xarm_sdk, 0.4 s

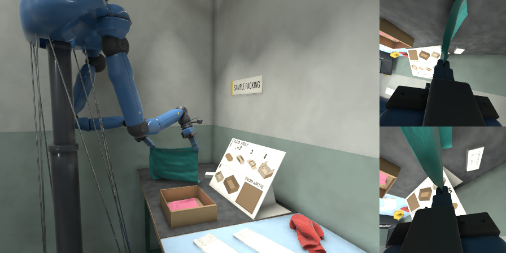R 535 -143 213, 27 -30 -91, 75 66 0, 2. L 354 62 213, 49 -55 -67, 75 67 0, 3. Base. Camera -177 -1208 462, 53 84 -10, 85 -53 -1
right.set_servo_cartesian([535.0, -143.2, 212.9, -179.9, 24.0, 131.5])
right.set_gripper_position(18)
left.set_servo_cartesian([353.5, 61.7, 212.5, -179.8, 48.0, 131.9])
left.set_gripper_position(24)
base.move(0.0, 0.0, 0.0)

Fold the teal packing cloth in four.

right.set_servo_cartesian([503.9, -168.5, 174.3, -180.0, 24.1, 131.6])
right.set_gripper_position(27)
left.set_servo_cartesian([321.0, 35.5, 172.0, -179.7, 48.0, 131.9])
left.set_gripper_position(29)
